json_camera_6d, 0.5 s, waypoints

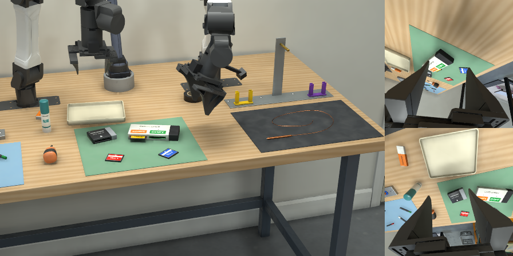R -284 -165 1809, -5 89 46, 97 -6 22, 75. L 27 -66 1777, -46 82 33, 43 53 -73, 75. Camera 1634, 1 -89 -45
{"right": {"position": [-0.284, -0.165, 1.809], "rotation": [-0.228, -0.455, 0.861, 0.973, -0.064, 0.224], "gripper": 0.075}, "left": {"position": [0.027, -0.066, 1.777], "rotation": [0.776, 0.189, 0.601, 0.433, 0.533, -0.727], "gripper": 0.075}}

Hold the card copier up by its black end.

{"right": {"position": [-0.285, -0.165, 1.809], "rotation": [-0.228, -0.455, 0.861, 0.973, -0.064, 0.224], "gripper": 0.075}, "left": {"position": [-0.028, -0.035, 1.775], "rotation": [0.799, 0.567, 0.200, -0.104, 0.458, -0.883], "gripper": 0.075}}
